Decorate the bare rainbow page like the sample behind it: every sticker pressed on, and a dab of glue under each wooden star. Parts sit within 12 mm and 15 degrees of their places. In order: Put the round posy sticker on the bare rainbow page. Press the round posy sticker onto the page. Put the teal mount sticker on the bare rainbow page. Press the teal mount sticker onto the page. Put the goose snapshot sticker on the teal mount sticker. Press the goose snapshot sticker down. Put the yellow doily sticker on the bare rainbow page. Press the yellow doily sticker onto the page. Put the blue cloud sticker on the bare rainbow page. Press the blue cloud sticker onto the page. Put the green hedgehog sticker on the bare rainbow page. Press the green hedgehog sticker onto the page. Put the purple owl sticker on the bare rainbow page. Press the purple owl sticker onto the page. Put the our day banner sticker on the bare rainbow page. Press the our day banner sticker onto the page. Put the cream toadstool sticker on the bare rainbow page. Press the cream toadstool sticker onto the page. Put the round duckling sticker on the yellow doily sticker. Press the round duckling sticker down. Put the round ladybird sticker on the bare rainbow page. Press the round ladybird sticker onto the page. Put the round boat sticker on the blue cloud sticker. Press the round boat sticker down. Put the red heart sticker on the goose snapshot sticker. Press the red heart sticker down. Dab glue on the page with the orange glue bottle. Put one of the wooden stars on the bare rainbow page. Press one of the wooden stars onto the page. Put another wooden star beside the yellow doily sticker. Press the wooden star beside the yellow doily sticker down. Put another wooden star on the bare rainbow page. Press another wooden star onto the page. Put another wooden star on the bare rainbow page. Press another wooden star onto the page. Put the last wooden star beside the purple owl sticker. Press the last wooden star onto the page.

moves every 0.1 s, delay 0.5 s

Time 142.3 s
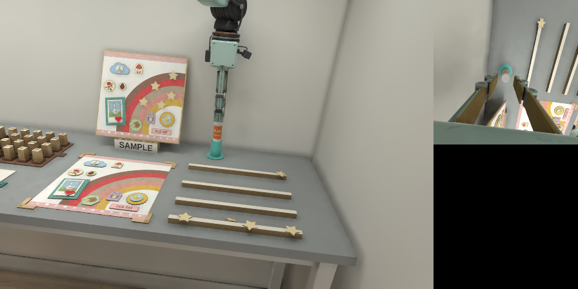C523 R510574494500600500491500400050e431453414

R500505500
hold
hold
R500500499500500500475
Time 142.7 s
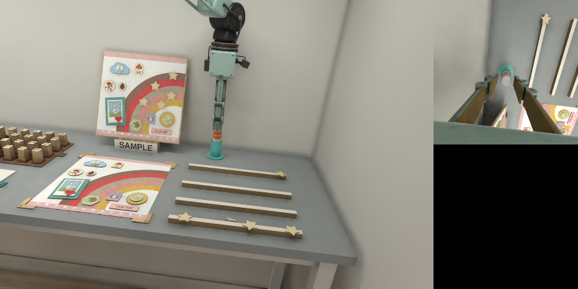C523 R510584495500600500491500400050e433457417

hold
R500500500
hold
hold
